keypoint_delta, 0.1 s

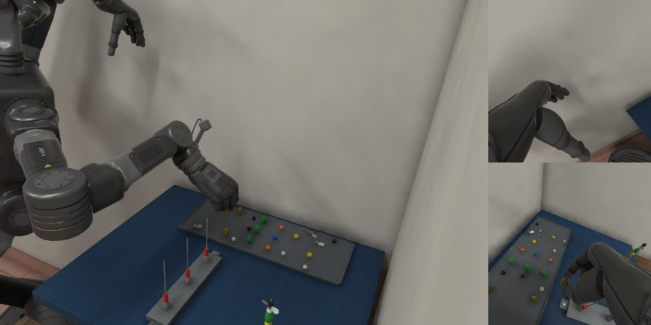R -12 550 833, 16 95 27, 87 0 -49, 2, tips 15 34 124, 16 58 126, 6 45 65, -10 41 57, -21 41 52. L -301 224 1085, -5 99 9, -44 6 -90, 96, tips 15 12 123, 21 -106 124, 4 -106 125, -13 -107 122, -28 -104 102. Base. Camera 693, 3 45 89, 100 -6 0

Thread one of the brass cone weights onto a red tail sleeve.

R478466462506500495498500499t501508498i501493498m500500500r500500500l500500500 B500500500
